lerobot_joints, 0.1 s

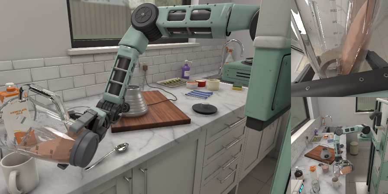R joints -18 83 31 93 72 62 79, 447 380 165, -58 81 0, 32 24 -92, 105. Torso joints 928. Camera 23 506 422, 72 -62 -31, -65 -76 0
{"j1.pos": -18.1, "j2.pos": 82.8, "j3.pos": 30.6, "j4.pos": 93.5, "j5.pos": 72.1, "j6.pos": 62.1, "j7.pos": 79.4, "grip.pos": 95, "t1.pos": 928.2}

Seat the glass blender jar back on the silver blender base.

{"j1.pos": -19.0, "j2.pos": 81.8, "j3.pos": 29.7, "j4.pos": 93.3, "j5.pos": 72.6, "j6.pos": 63.1, "j7.pos": 81.1, "grip.pos": 86, "t1.pos": 926.2}
